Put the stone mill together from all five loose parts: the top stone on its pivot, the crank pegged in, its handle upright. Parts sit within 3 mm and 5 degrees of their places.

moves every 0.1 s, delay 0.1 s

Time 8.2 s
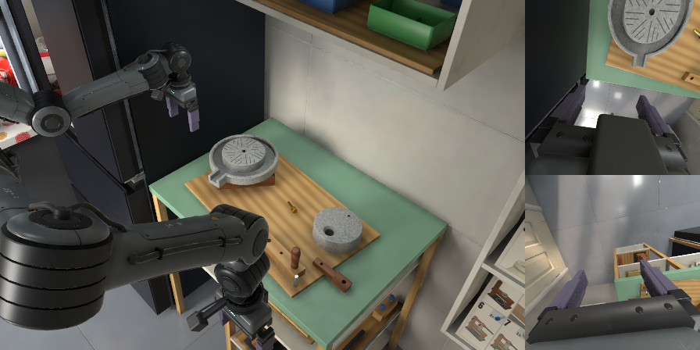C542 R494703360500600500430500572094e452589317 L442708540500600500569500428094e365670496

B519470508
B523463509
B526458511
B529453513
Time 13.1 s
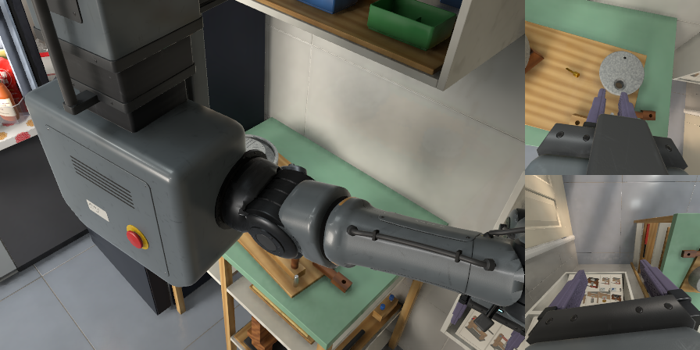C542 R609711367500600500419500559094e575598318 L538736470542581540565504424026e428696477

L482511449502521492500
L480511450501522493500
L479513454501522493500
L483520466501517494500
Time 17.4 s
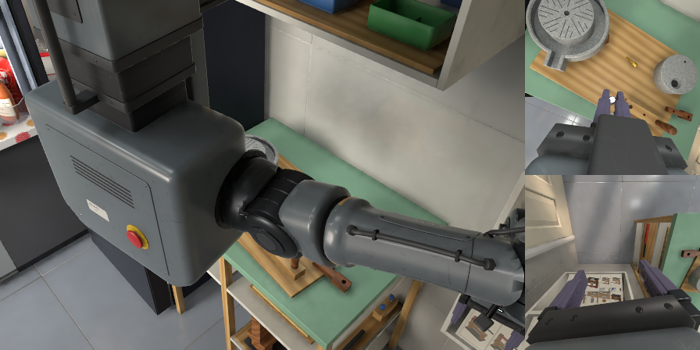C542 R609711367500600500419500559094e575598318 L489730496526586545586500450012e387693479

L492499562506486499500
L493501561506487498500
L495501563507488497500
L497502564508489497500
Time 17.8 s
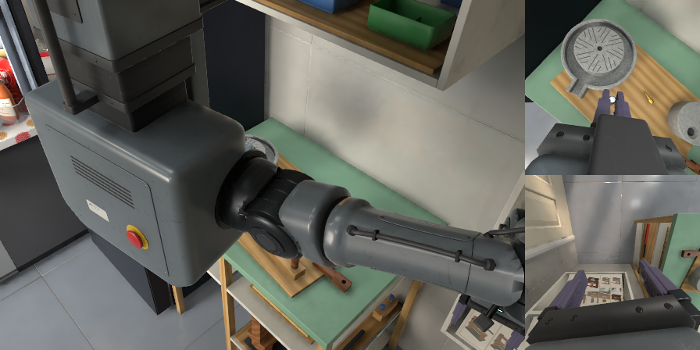C542 R609711367500600500419500559094e575598318 L486730524516581557595502470012e389693481

L499503562509489497500
L500504557508490497500
L500509544506493498500
L500516528504496498500
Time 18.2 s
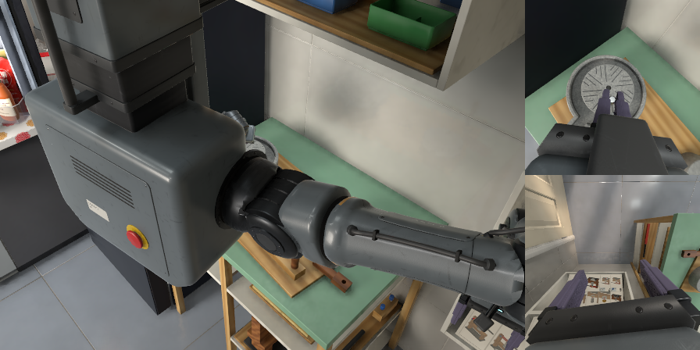C542 R609711368500600500419500559094e575598318 L485731554508572569599500488012e398692486

L500519513
L500517503
L500511499
hold
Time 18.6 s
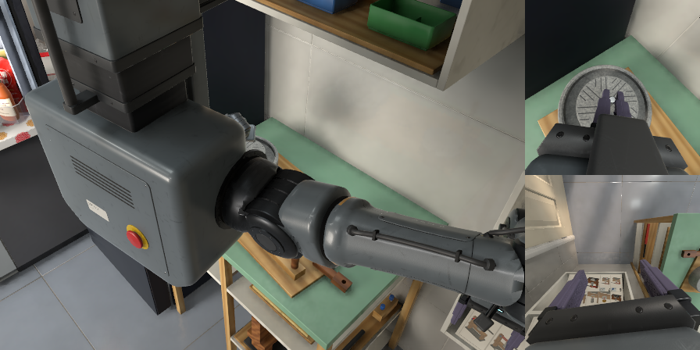C542 R609711367500600500419500559094e575598318 L485738559507570571600499491012e400693484

hold
hold
hold
L500504500
L500507500
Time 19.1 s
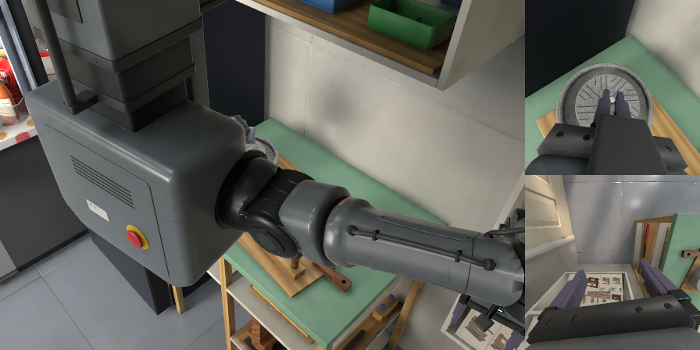C542 R609711367500600500419500559094e575598318 L485739559507570571600499490012e400693484

L500509500
L500509500
L500511500
L500513500
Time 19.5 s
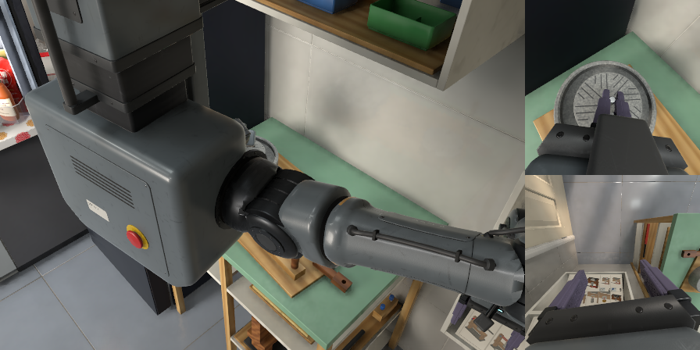C542 R609711367500600500419500559094e575598318 L484743559507570571600500490012e401694483

L500512500
L500508500
L500504500
hold
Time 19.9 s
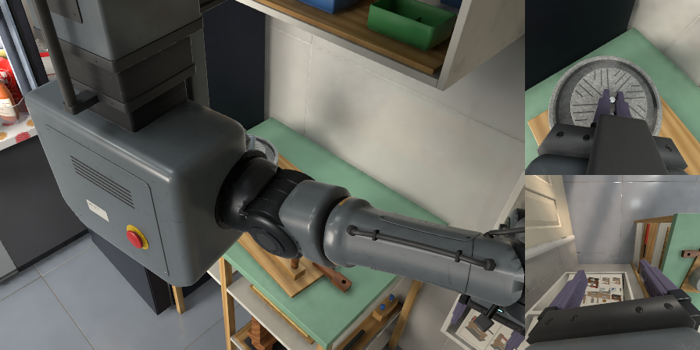C542 R609711367500600500419500559094e575598318 L484748559507570571600499490012e402695482

hold
L500501500500500501520
hold
L500501500500500500500
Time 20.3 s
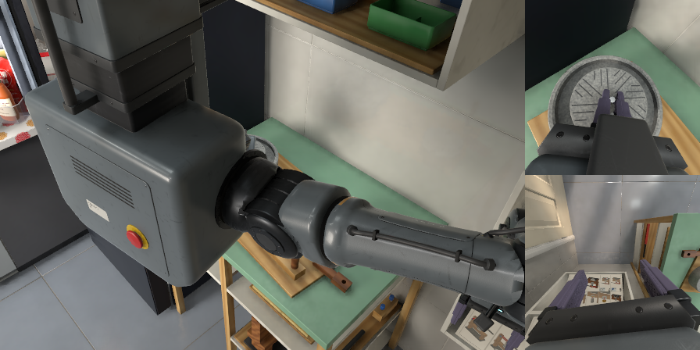C542 R609711368500600500419500559094e575598318 L485748559507570571600500490012e402695482

hold
hold
hold
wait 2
R496502512503495502460 L500489500
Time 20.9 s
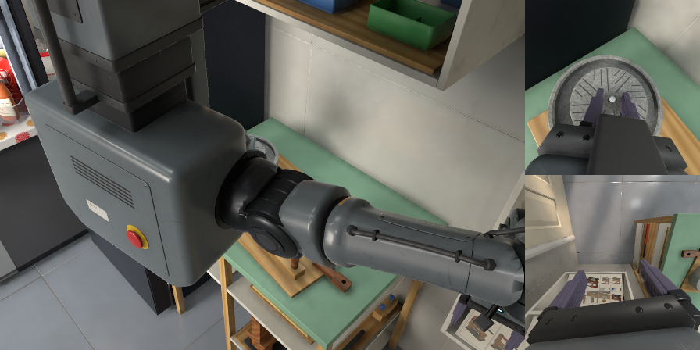C542 R609711367500600500419500559094e575598318 L485748559507570571600500490032e402695482

R492505525507488503460 L501477498500500501506
R489508539512482505460 L506470490501503506500
R486509549515477506460 L513471478502507511500
R485510555515474504462 L520480466502512517500
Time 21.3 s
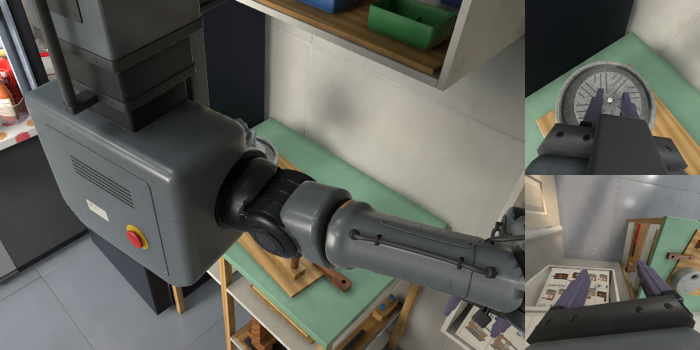C542 R605714381493599513409488540068e578606319 L487738555505570571599506487034e401690489

R484512557516473502500 L525490457500516522500
R486513556516474500500 L527498454498517522500
R487513555515474498500 L529503453496519521500
R487515556514474496500 L530507453493520520500
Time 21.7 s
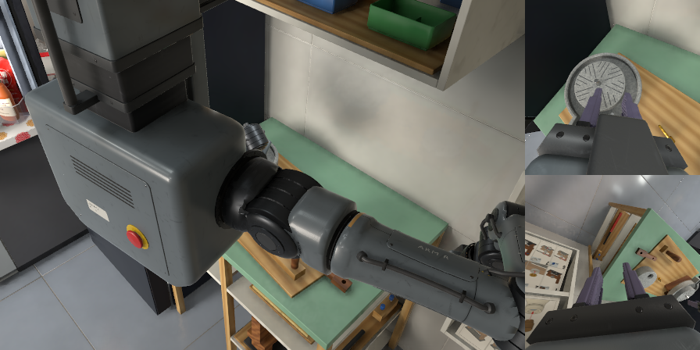C542 R598719405481593530402481496038e582631323 L498734537501571570587535464038e411684497

R487516556513474494500 L530509453491521519500
R488516554512474492500 L531512453490522516500
R489518554511474490500 L531515454489523515500
R490519553510475489500 L531517454488524513500
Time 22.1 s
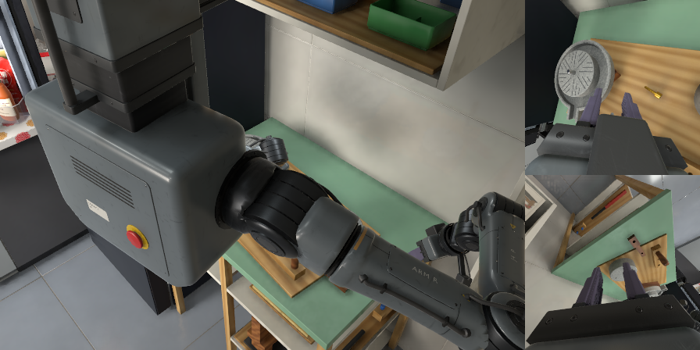C542 R593725427476589539409493460038e582650334 L509738519502579561562547437038e420689490

R491519553509475487500 L532518454488525511500
R492521552507475486500 L532520455488526509500
R493522551505475485500 L531522457487525507500
R493522551504475484500 L524524465489521505500
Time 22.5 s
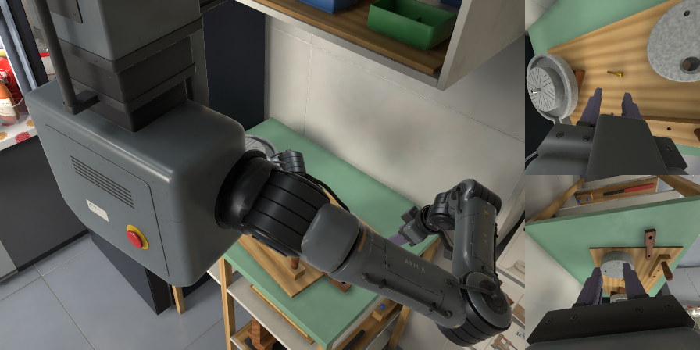C542 R589736454477588541436518425038e582665360 L525747496508591542519540410038e432698470

R494523550503474484500 L517524474493515503500
R494525550501474483500 L509522487496508501500
R496526548499475483500 L503518497
R497527539498479485500 L499510501
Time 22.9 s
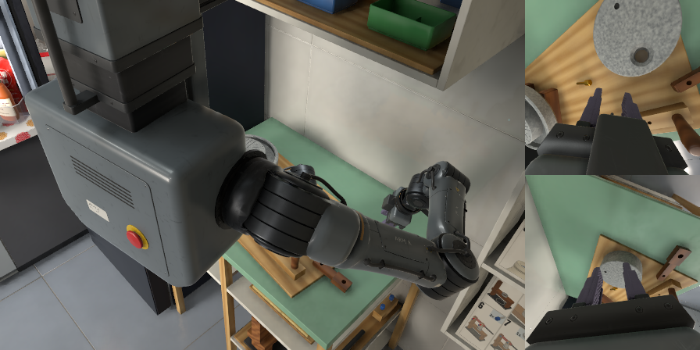C542 R586746476484592535477531408038e578667386 L532757486511595531499531405038e436699463

R499527527498485489500 L499503501
R500525513499493494500 L500500499500500500500
R501520503500498498500
R501512498
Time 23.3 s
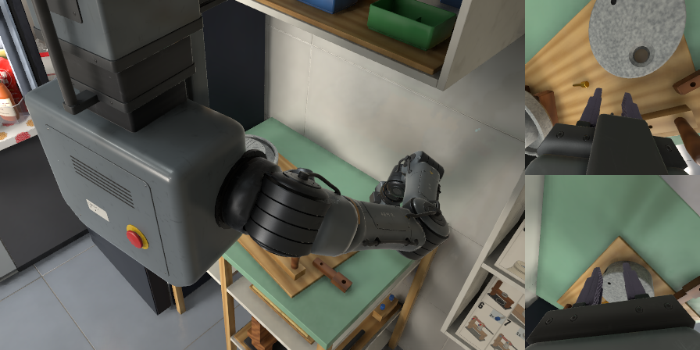C542 R585756487489595531500531405038e573667398 L532759487511595531499531405038e436699463

hold
R500500500
hold
hold
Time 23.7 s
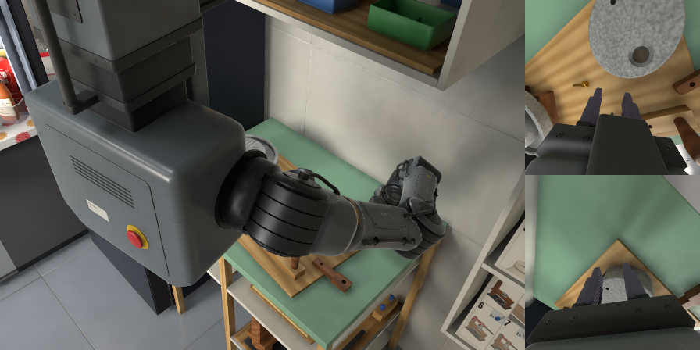C542 R585759486490595530500531405038e572668399 L532759487511595531499531405038e436699463

hold
R498508500 L502508500
R497516500 L504517500
R496521500 L504521500
R496522500 L505522500
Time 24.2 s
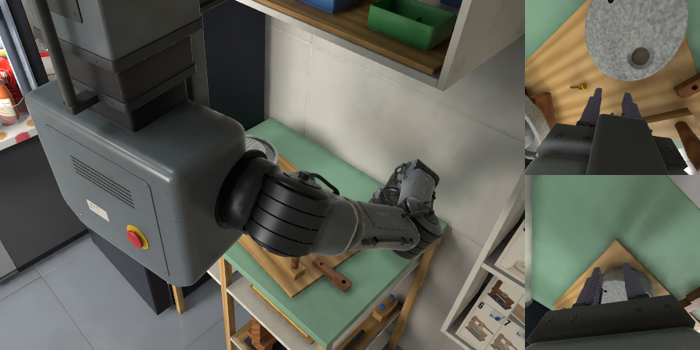C542 R584764486489595530500531405038e570670401 L533764487510595531499531405038e438699462

R495522501501501500500 L506521500
R495519500 L506519500
R493512500 L507511500
R492504500 L508504500
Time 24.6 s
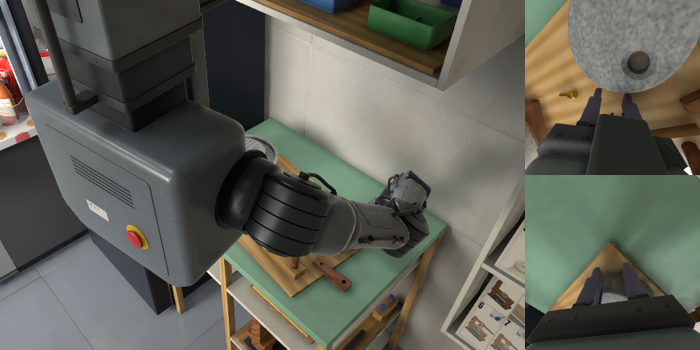C542 R582773486489594531499531405038e566673403 L535773487510595531499531405038e443697461

R488501500 L511499499
R485501500 L512496498
R480501501 L516495498
R475502501 L520494497
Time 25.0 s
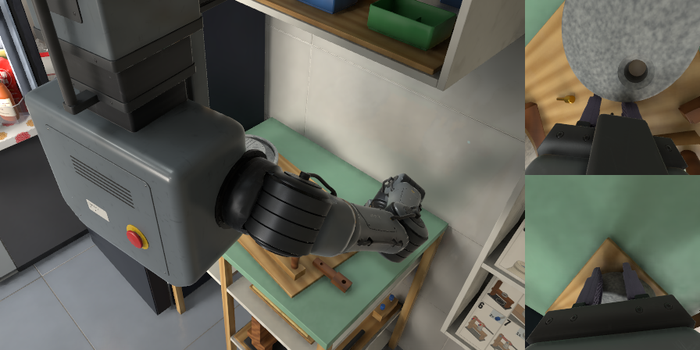C542 R580773486493595531498531405037e567674400 L537773487507595531499531405038e447695460

R474502501
R473502501 L521494497
hold
hold
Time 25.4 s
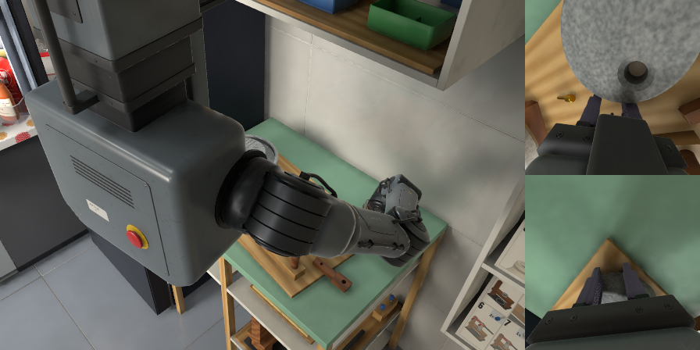C542 R580773486497595531497531405037e567675399 L537773487505595531499531405039e448695460

R474501502 L521493497
R475499503 L521491497
R475496503 L521488497
R475491503 L521483497
R476484505 L522476498
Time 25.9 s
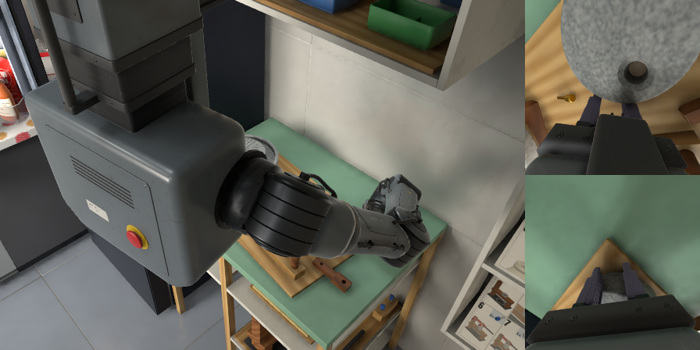C542 R580773485497595531497531405037e567675398 L537773486505595531499531405039e448695460

R478477508 L523469500
R478468508 L523460501
R478461507 L521453500
R479455506 L521448499
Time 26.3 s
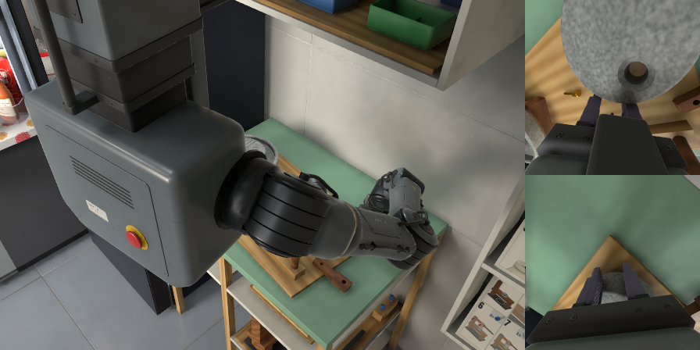C542 R580763485497595530497530405038e572671395 L537763486504595530499530405039e445696462

R480452505501496507500 L521445499501503493500
R481450502501500507500 L522443500500506493500
R483451497502504506500 L523445500500509493500
R485461491502508506500 L526455498500514493500
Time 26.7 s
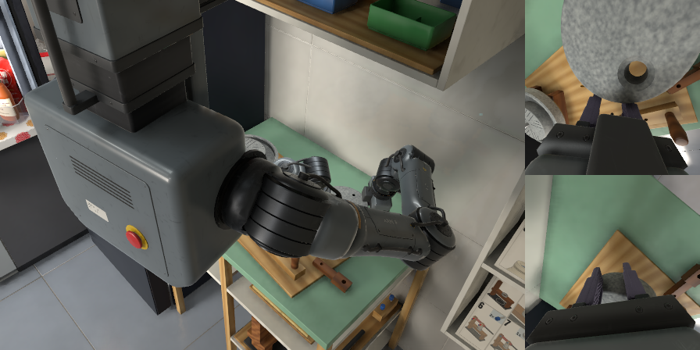C542 R581744484498595530493530405038e578666389 L537744487506595529494530405039e444696464

R486473486502512507500 L528467497500518494500
R486484485503514507500 L529478496500520494500
R486490487503514506500 L530485495500520493500
R485493489503514506500 L530489494500520493500
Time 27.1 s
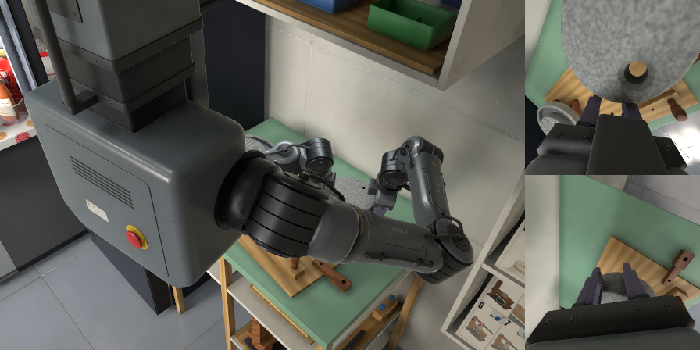C542 R583736474506595530470530410038e580666379 L542736487513596527471529409039e446695462

R484494491504513506500 L530490493499519493500
R484494494504511506500 L529490491499517493500
R484494498504509506500 L527490490499514493500
R484494503505506505500 L525490490499511494500
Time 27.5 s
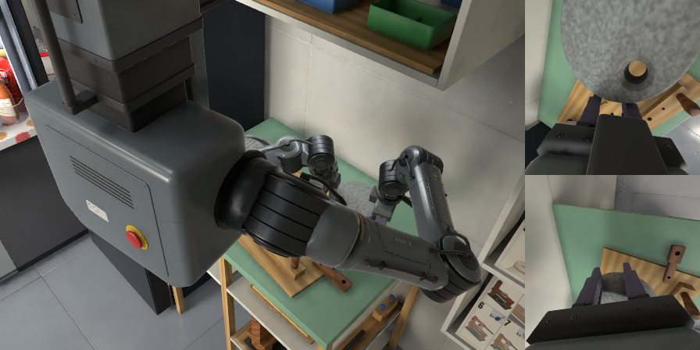C542 R584736465513595528449530419038e581667372 L547736487519596522450529418039e449694461

R484493507505503505500 L523489490499509493500
R484492511
hold
hold
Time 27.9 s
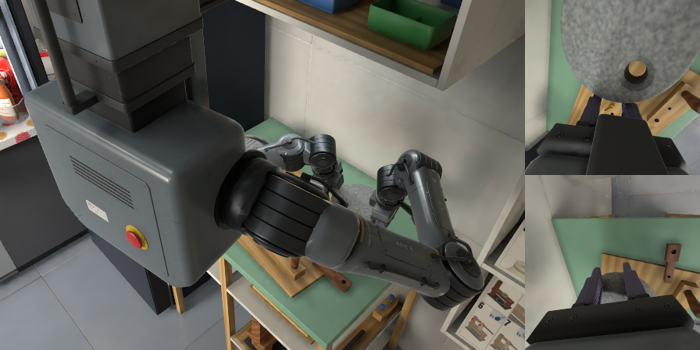C542 R584736462515595527443531424038e581667371 L549737488521596520444529422039e450693461

B501503502
B502511508
B504523517
B507535526
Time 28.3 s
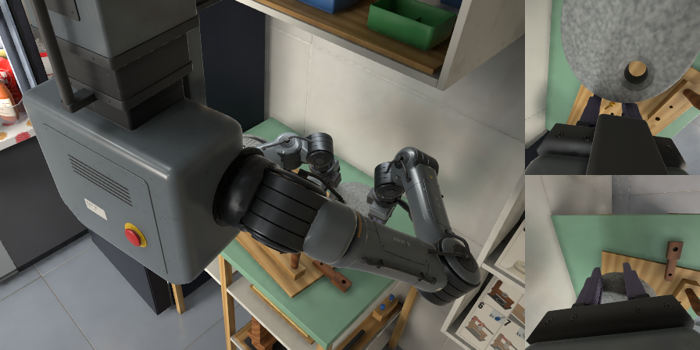C542 R582736466515595527445530423038e580667373 L546737491521596521446529421039e448693462

B510545533
B512553538
B515558541
B518560544
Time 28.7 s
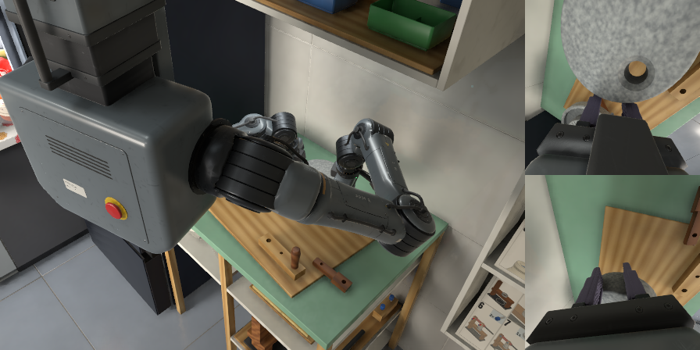C542 R558736496511595528453530417038e568667400 L520737516518596523454529416039e428693476

B519559544
L519488493 B518557543
B516553539
B515546534
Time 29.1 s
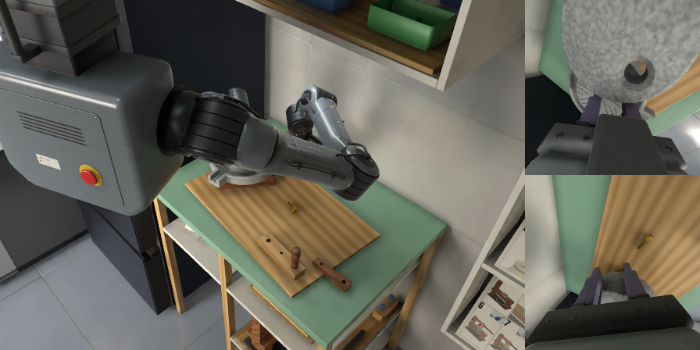C542 R522736535507595530466530411038e543667445 L481737549515596525467529410039e393693497

R481493508503497506500 B512537528
B509526520
B505515511
hold
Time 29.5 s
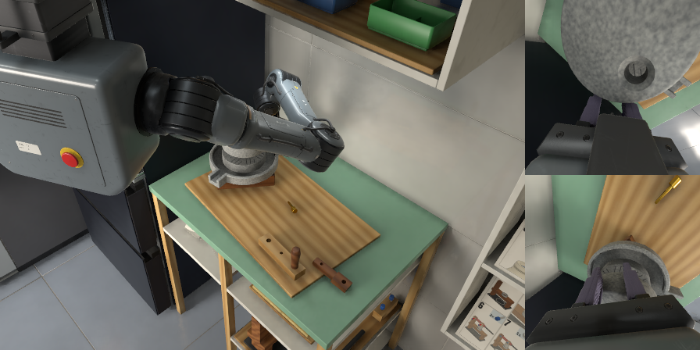C542 R504736550505595530472530409038e532667462 L463737562513596526473529408039e378694504

hold
hold
hold
hold
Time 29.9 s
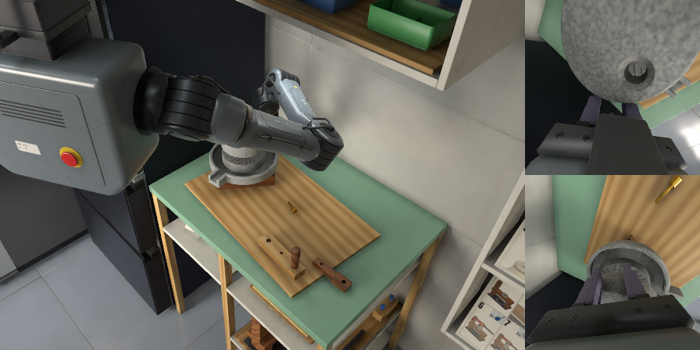C542 R505736549505595530471530409038e532667462 L464737561513596526473529408039e379693503

hold
hold
R480496512501497507500 L520492499499502494500
R480499514499497507500 L520495502497502494500
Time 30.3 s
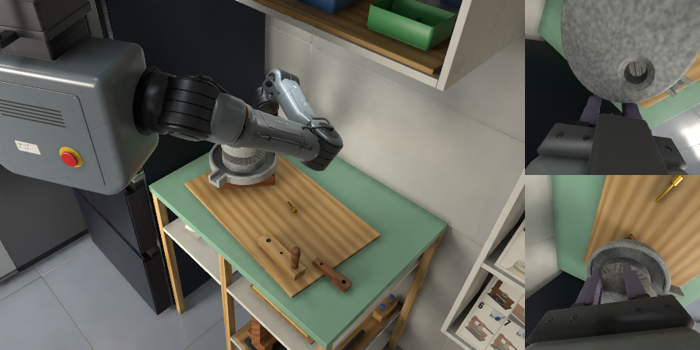C542 R505737549505596529471529409038e531668463 L464738562512596525473528408039e379693504

R480499516499497507500 L520496503496502494500
R480499515499497507500 L520496501497502494500
R480500512 L521496498498502493500
R480500510 L520496497
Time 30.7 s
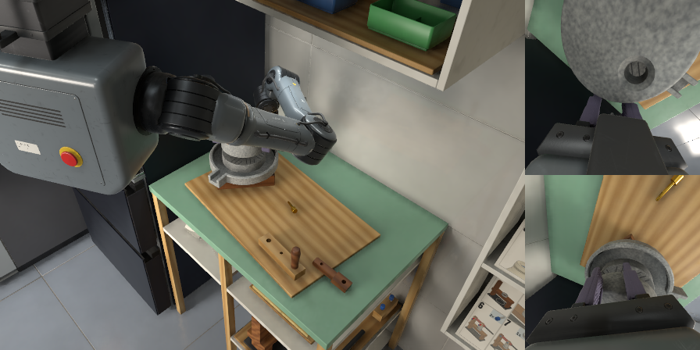C542 R505740552504597523471523407038e528668468 L464741564512597520473522406039e382691504

R480501509 L521497495e504498500
R480502509 L521497496
R479502509 L520497496
R479503509 L520498496
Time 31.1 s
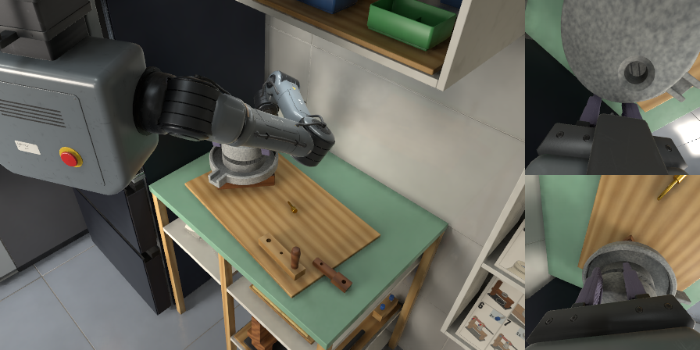C542 R505744552504597523471524407038e528669467 L464745564512597520473522406039e381691506

R479503509 L520498495
R480502509 L520497496
R481501507 L518498495
R483501505 L516500495
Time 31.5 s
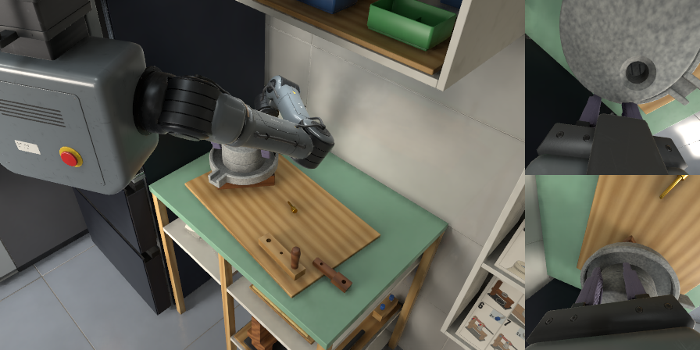C542 R505746552504597524471524407038e528670466 L464747564512597521473523407039e381691506

R483502505 L515500495
hold
hold
R490502503 L508501498
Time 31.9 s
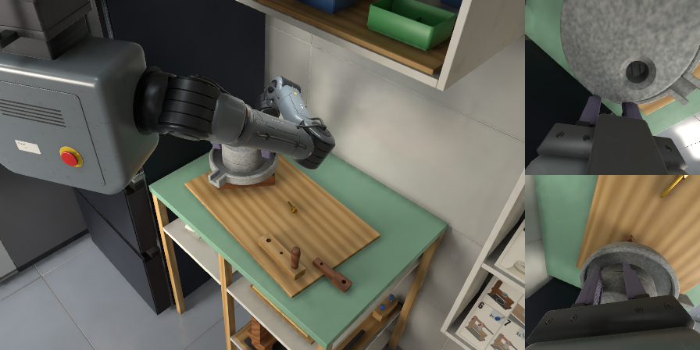C542 R505746552502597525471524407038e528670466 L464747564514597520473523407039e381691505

R497502500 L502502500
R504502498 L496503502
R509502496 L491503503
R509500497 L492501502
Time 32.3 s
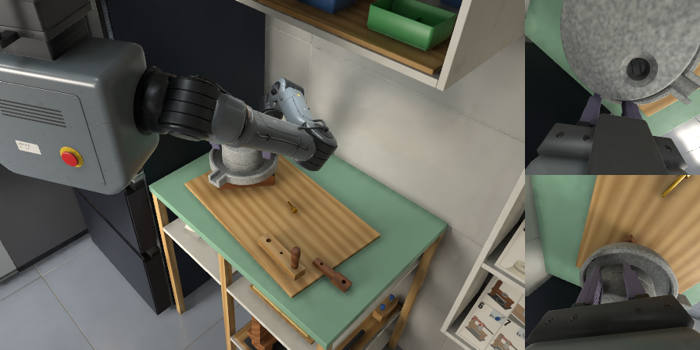C542 R506747551499597526472525407038e529670464 L463748565518596520473524407038e379693505

L497500501
hold
R500500501
hold
hold
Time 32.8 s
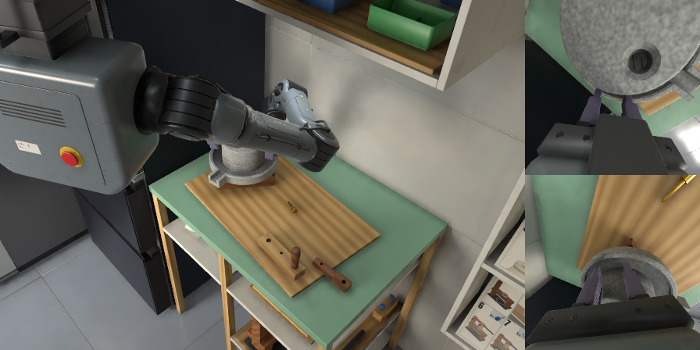C542 R508747551498597526472525407038e530670463 L461748565518596520473524407038e377694504

R500488500 L500490500
R500479500 L500481500
R501484500 L501485501e501497504
R500495500 L500496500e499495511
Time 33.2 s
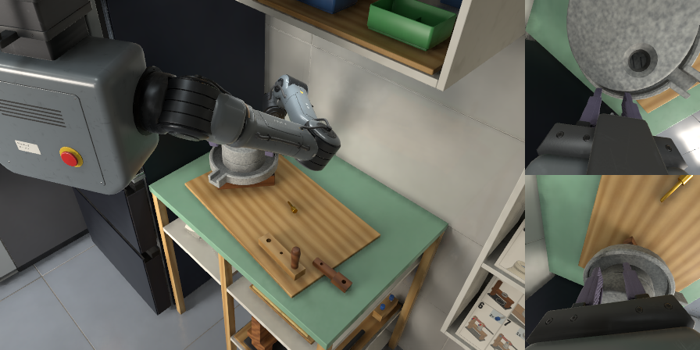C542 R508742551498596526472525407038e531668463 L461744565518596520473524407038e378694503

Le499493514
R500500500 Le499492515
Le500490516
Le500489517
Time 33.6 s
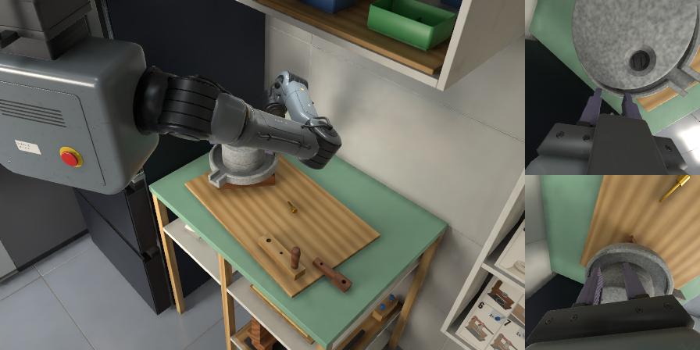C542 R508741551498596526472525407038e531668463 L461743565518596520473525407038e377690511

Le499487519
L500500500e499486520
Le500484520
Le499483520
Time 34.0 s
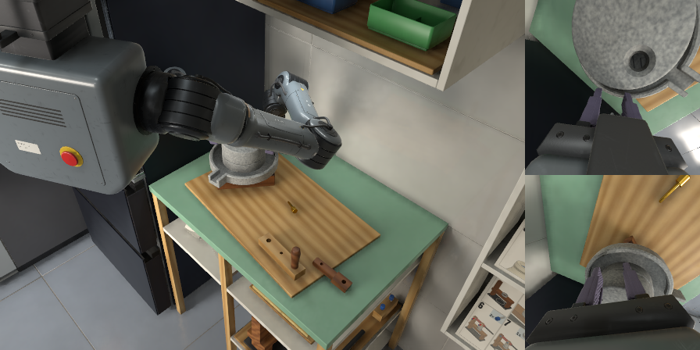C542 R508741551498597526472525407038e531668463 L461743564518596520473525407038e377686517

L500500500
hold
hold
hold
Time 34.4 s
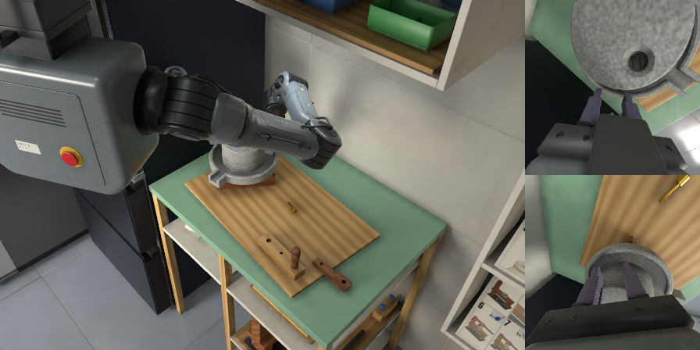C542 R508741551498596526472525407038e531668463 L461743565518596520473524407038e377686517

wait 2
Le500506492
Le501510486
Le501510485
hold
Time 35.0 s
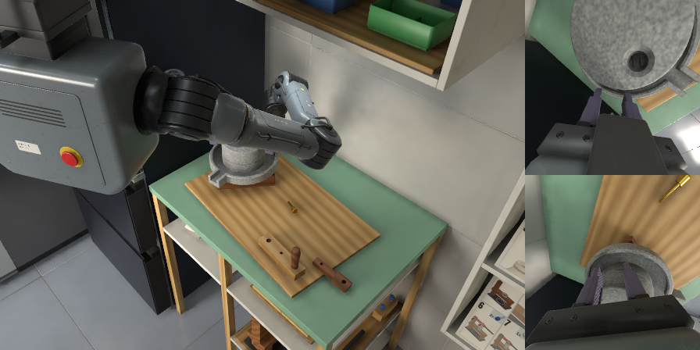C542 R508741551498597526472525407038e531668463 L461743565518596520473524407038e377688514

Le500503495
hold
hold
hold
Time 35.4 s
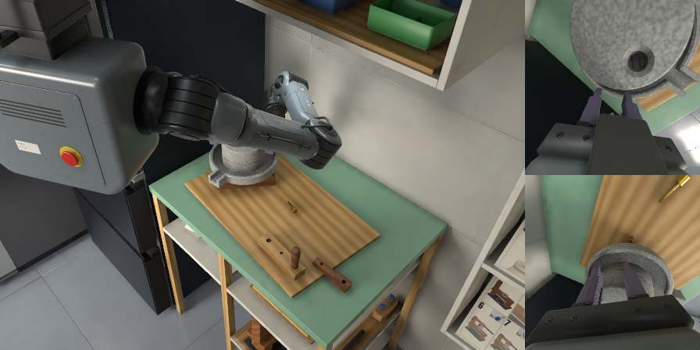C542 R508741551498596526472525407038e531668463 L461743565518596520473524407038e377690511

hold
R500488500 L495492494506498501500
R502478497500500500516e508489500 L490484486511497501500
R509482482500503500500e517482487 L488479473511501498500
R517494464499505500500e522481470 L489476464511506494500
